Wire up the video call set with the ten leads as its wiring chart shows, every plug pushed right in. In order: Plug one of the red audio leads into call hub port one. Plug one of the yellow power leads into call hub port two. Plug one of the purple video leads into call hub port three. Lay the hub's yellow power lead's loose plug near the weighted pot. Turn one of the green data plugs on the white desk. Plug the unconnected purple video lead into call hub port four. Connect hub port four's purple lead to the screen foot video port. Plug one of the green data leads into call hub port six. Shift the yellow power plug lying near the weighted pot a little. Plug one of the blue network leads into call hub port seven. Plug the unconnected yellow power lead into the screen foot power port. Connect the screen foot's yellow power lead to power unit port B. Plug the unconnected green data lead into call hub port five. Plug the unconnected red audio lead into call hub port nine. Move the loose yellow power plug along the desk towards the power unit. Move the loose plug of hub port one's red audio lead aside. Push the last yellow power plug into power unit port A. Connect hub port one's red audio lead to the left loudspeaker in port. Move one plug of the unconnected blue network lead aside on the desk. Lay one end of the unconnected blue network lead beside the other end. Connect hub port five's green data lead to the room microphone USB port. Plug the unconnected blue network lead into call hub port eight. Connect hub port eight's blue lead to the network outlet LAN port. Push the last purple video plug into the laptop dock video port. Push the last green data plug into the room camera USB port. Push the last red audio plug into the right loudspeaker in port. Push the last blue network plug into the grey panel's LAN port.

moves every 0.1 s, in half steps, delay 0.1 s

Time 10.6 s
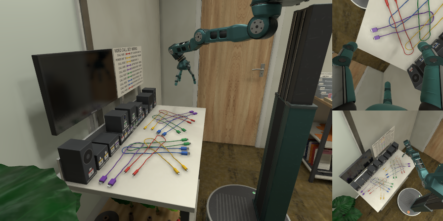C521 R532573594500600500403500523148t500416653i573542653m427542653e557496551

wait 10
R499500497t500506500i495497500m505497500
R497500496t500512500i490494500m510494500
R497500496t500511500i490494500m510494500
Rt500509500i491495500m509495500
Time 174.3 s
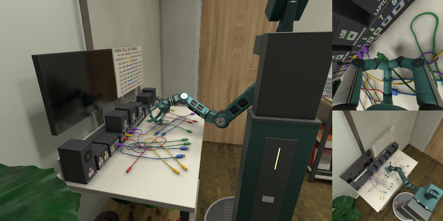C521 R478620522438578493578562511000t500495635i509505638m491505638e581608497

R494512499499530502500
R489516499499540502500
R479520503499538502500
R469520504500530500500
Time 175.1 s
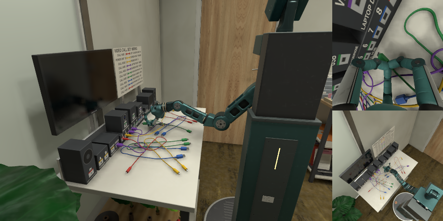C521 R468627524439578514576563482000t500495635i509505638m491505638e577607490

R489502503
hold
hold
hold
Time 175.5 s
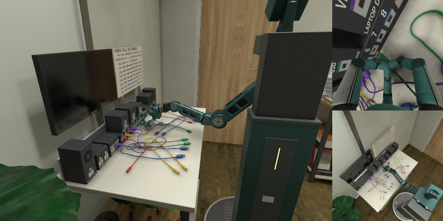C521 R465628525439578515576563482000t500495635i509505638m491505638e574605491

R494496504492500507500
R486494506485502512500
R486496506489502508500
R490498502496500503500
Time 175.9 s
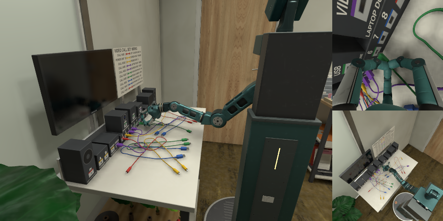C521 R463627526435575510572566477000t500495635i509505638m491505638e574605492

R494502499
R495504497
R495504497
R496504498
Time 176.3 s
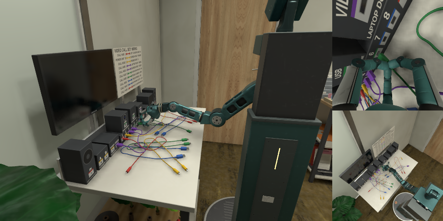C521 R461628526434575510572566477000t500495634i509505637m491505638e573603492

R495500502
R492498503
R494496504
hold
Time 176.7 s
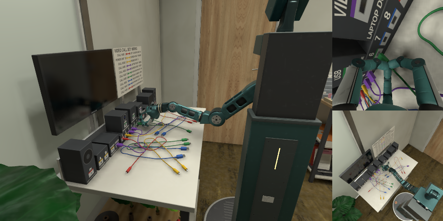C521 R460628526435575509572566477000t500495634i509505637m491505637e572603492

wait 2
Rt500512491i480488481m520488481
Ri479488480m521488480
R493500501t500512490
R490500502
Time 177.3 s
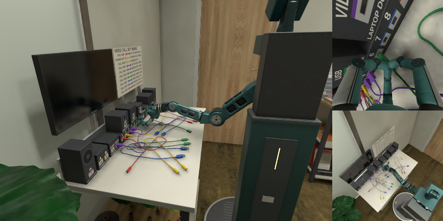C521 R460628526435575509572566477000t500495634i509505637m491505637e572603492

R487498503
R484498505
R482498504
R479496505
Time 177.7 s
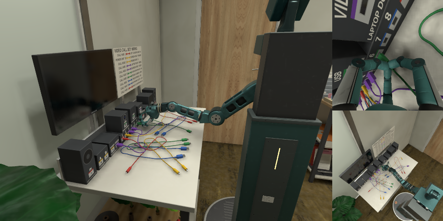C521 R460628526435575509572565477000t500495634i509505637m491505637e571602493

R478496504499500502500
R480500503
R480498503
hold
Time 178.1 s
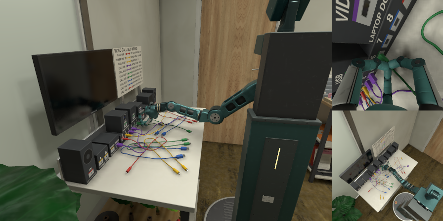C521 R459628527435575509572565477001t500495634i509505637m491505637e569600493

hold
R490498502t500512492i479488481
R500498500t500506495i485491486m515491486
R500498500t500495500i497498495m503498495
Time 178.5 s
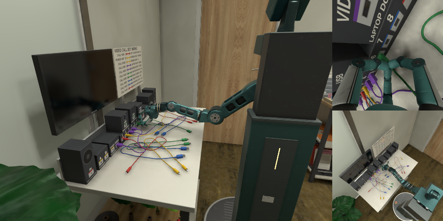C521 R459628527435575509572565477000t500495634i509505637m491505638e570600493

Rt500487503i506504499m494504499
R501498498t500486503i508504499m492505499
Ri508505500
Ri504502501m496502501
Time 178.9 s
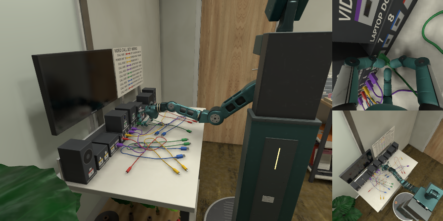C521 R459627526434575509572566477017t500483637i514508636m486508636e570601493

R500500500
R504494500t500501500
R510488498t500501500i499500500
R525476495
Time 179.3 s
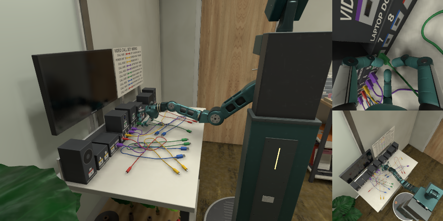C521 R459627526434575509572566477022t500481637i517510637m483510637e571601493

R539466493t500498500i501501500m499501500
R555460501501502498500
R564462515499504497500
R562472545500508496500
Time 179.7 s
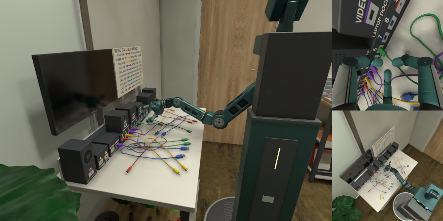C521 R469619526435575510572565476024t500480637i518510637m482510637e576606492

R558484575501510494500
R555492591499512493500
R554498597499514493500
R550500595499514493500
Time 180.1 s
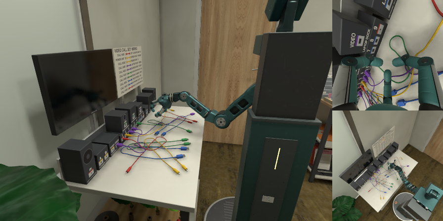C521 R482616543439578515572562470025t500479637i518510637m482510637e581608496

R550504595500514491500
R550506595502514492500
R550510595502514492500
R549512593499514493500
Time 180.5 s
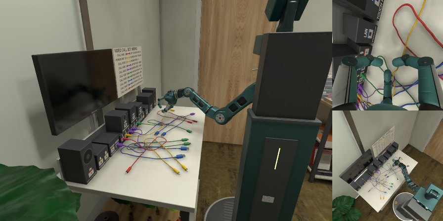C521 R493617564445581521572558463025t500479637i518510637m482510637e584606505

R550516591499512493500
R550518591501512494500
R549522593501514494500
R547524589501514494500
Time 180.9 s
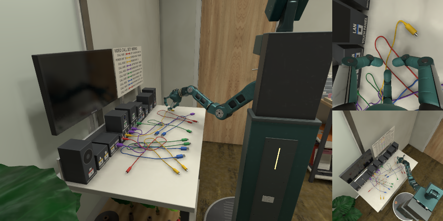C521 R505621584452584526571554456025t500479637i518510637m482510637e587603514

R544524581501512494500
R533518559501508494500
R523512539502506496500
R511508517
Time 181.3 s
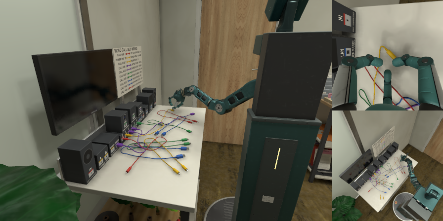C521 R513626600458586529570551450025t500479637i518510637m482510637e588598522

hold
hold
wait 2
R491508504
R484516510
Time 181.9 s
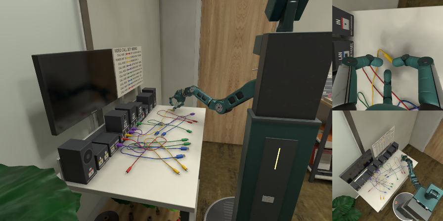C521 R514627601458586530570551450025t500479637i518510637m482510637e589597522

R482524513
R485530512500502500500
R492524507
R497516501t500504500i497498500m503498500
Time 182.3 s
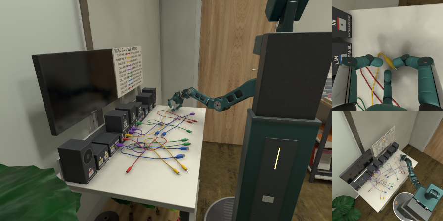C521 R511632604458586530569551449025t500479637i518510637m482510637e586593525

R500508500t500506500i495497500m505497500
R500504500
Rt500505500i495497500m505497500
Rt500499500i495497500m505497500
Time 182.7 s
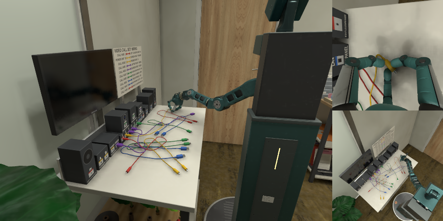C521 R510634604458586530569551449015t500484637i514508637m486508637e586593525

Rt500500499i499499499m501499499
Rt500503497i495497495m505497495
Ri494497495m505497495
Ri494496495m506497495
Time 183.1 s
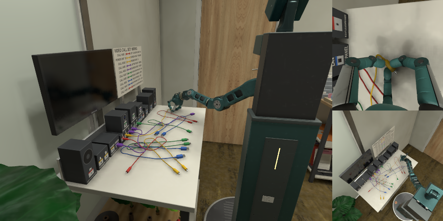C521 R510634604458586530569551449013t500486636i513507637m488507637e586593525

Ri493496495m507496495
Rt500502499i492495494m508496494
Ri491495494m509495494
Ri490495493m509495493
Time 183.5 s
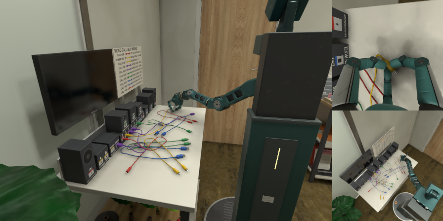C521 R510634604459586530569551449011t500488634i513507637m488507636e586593525

Ri489494492m510495492
R500494500t500501500i489494491m511494492
R503488499t500502500i488494491m512494491
R508480502500496500500i487494490m512494491
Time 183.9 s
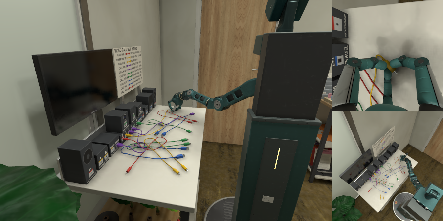C521 R510634604459586530569551449010t500489633i513507637m488507636e586593525

R518476505500492500500i486493490m513494490
R532480507500488500500t500502499i485493488m514493489
R543492508500484500500i485493488m515493489
R548498511500482500500t500502500i484493487m516493488
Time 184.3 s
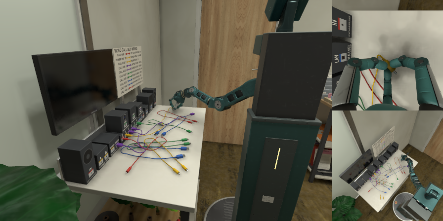C521 R514629605457586528572551453009t500491633i513507637m488507636e589594526

R549500509500482500500i483493486m516493487
R549500509500482500500t500502500i483492485m517492485
R551500510499480502500i482492485m518492485
R548498511499482502500t500502500i481492484m519492484
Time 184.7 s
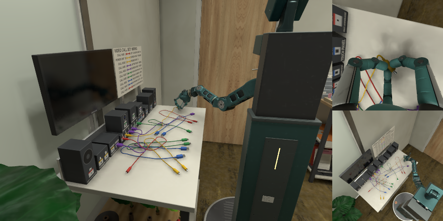C521 R525629606454586522578551464008t500491632i513507637m488507637e596595529

R542498510500484500500i481492483m519492483
R530500507498488499500i481492483m519492484
R521500504498492499500t500501501i481492484m519493484
R511500501i480492483m519493484
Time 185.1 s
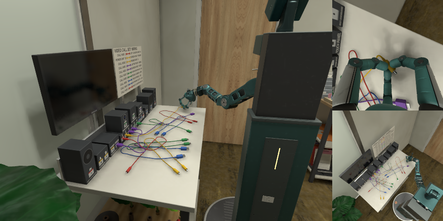C521 R534629608451586516581552473008t500492632i513507637m488507636e601593533

R504500500500498500500i480493483m519493484
Rt500501502i480493483m519493484
Rt500500502i481493483m519493483
Ri480493483m519493483
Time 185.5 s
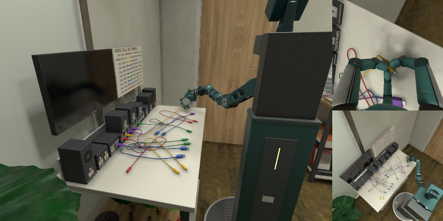C521 R535629608451586515582551475008t500492632i512507637m488507636e602593534

Ri480493483m519493483
Rt500500502i480493482m519494483
Rt500498503i482495485m517495486
Rt500497504i483495485m517495486
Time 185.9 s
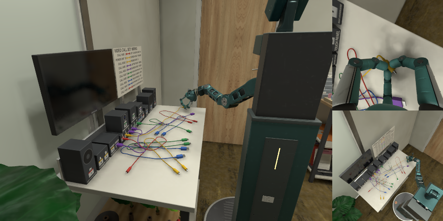C521 R535629608451586515582551475008t500492632i512507637m488507636e602592534

Rt500496505i483496487m515496488
R497498501500502500500t500497504i483496486m516496487
R492498503500506500500t500498502i483496486m517495486
R483496507500510500500i484496487m517495486
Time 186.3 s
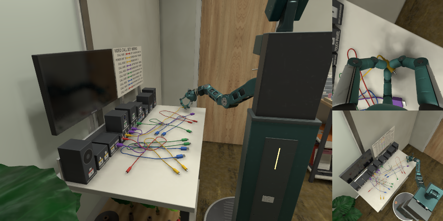C521 R535629609451586515582551474010t500489635i512507636m488507636e602592534

R472494511500514500500i484496487m516496487
R466492514500518500500i484496487m516496487
R461490514500522500500i484496488m516496487
R461490514502522501500i484496488m517495487
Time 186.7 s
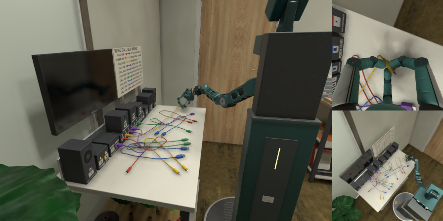C521 R529628611453586520579551466010t500487636i512507636m488507636e598591533

R461490514503522499500i484496488m517495487
R461492514501522498500t500501500i484496488m517495487
R461490516500522500500t500502500i484496487m517495486
R462490517500522500500t500501500i484496488m516496487
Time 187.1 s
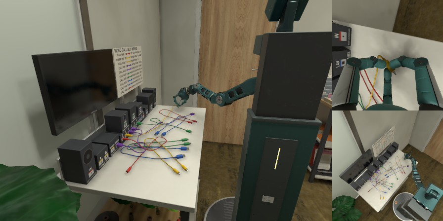C521 R521626614457586528572551453010t500487636i512507636m488507636e591588533

R463490515502520501500i484497488m516496487
R469492511502516501500i484497488m517496487
R478494507500512500500i484497488m517495486
R489496503500508500500i484497488m517496487
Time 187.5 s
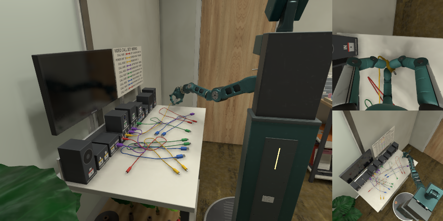C521 R513624618461586534564551443010t500487636i512507636m488507636e584580533

R496498503i484497488m516496487
Ri484497488m517496487
Ri484497489m517496487
Ri484497489m517496487
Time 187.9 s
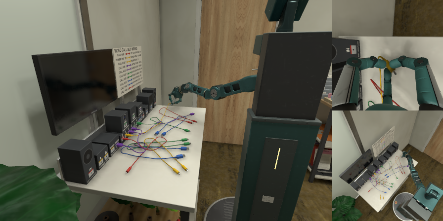C521 R512624618462586535562551441010t500487636i512507636m488507636e582578534

Ri484497489m517496487
Ri484497489m517496487
Ri484497489m517496487
Ri484497489m517496487
Ri484497489m517496487
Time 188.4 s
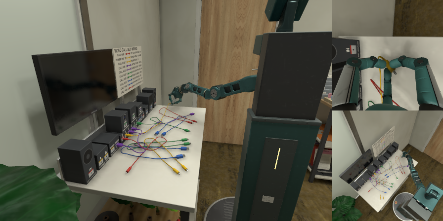C521 R512624618462586535562551441010t500487636i512507636m488507636e582578534

Ri484497489m517496487
Ri484497489m517496487
R501502498i484497489m517496487
R505508496i484497489m517496487
R506516492i484497489m517496487
R507526490i484497489m517496487
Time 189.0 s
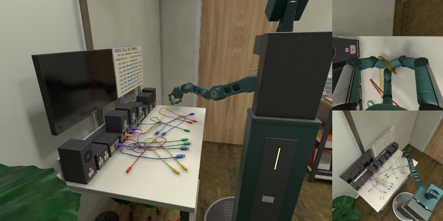C521 R512624618462586535563551441011t500487636i512507636m488507636e583579533

R506532488i484497488m517496487
R505530489i484497488m517496487
R504524493i484497488m517496487
R502518496t500502499i484497489m517496487
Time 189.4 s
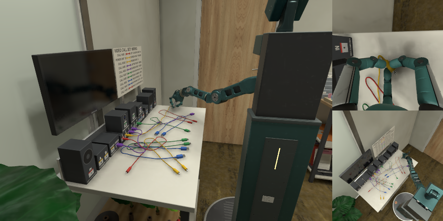C521 R513631615462586535562551441011t500487636i512507636m488507636e584584531

R501510498i484497489m517496487
Ri484497489m517496487
Ri484497489m517496487
R500500500i484497489m517496487
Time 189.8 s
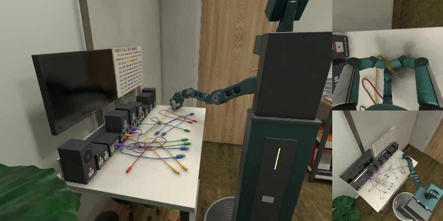C521 R514633615462586535562551441011t500487636i512507636m488507636e584585531

Ri484497489m517496487
Ri484497489m517496487
Rt500501499i491498494m510497493
Rt500501500i499500500m501500500
Rt500499500i501500500m499500500
Rt500498501i501501500m499501500
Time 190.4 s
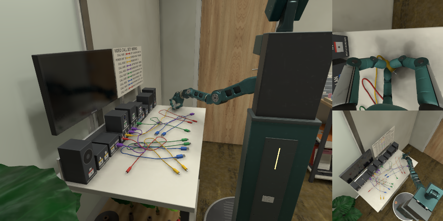C521 R514633615462586535562551441011t500488635i513507637m488507636e584584531

Rt500496500i502501499m498501499
Rt500496500i502501500m498501500
Rt500494500i505503500m495503500
Ri504502500m496502500
